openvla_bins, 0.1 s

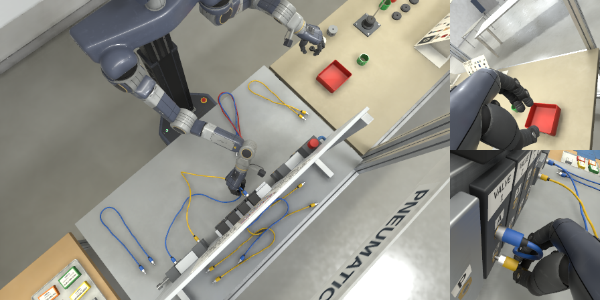R 70 188 1252, 23 52 82, -74 64 -20, 4, tips 15 36 125, 24 57 125, 9 52 126, -10 41 63, -21 39 57. L 365 -421 1156, 20 27 94, -96 -12 24, 27, tips 15 -26 124, 23 -68 125, 6 -68 125, -10 -40 66, -22 -39 60. Base. Camera 2173, 0 -24 -97

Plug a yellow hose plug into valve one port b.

129 129 128 128 128 128 0 128 129 127 128 127 128 128 128 128 128 128 128 128 128 128 128 128 128 128 128 128 71 128 128 128 128 128 128 128 128 128 128 128 128 128 128 128 128 128 128
